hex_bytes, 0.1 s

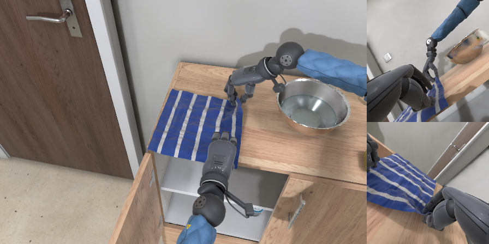R 156 688 685, -5 100 2, -94 -5 34, 2, tips 16 40 123, 24 57 126, 6 58 124, -14 60 122. L 107 686 496, 16 68 71, -16 73 -66, 16, tips 17 -30 124, 25 -63 125, 6 -62 124, -14 -63 121. Camera 1513, -2 75 66, 100 2 0

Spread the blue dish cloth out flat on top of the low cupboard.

7F57F37F58018027F790A8008008007FF8107FC80081D7F98008008007FB7F17E2800800800AEE800800800800800800800800800800800800
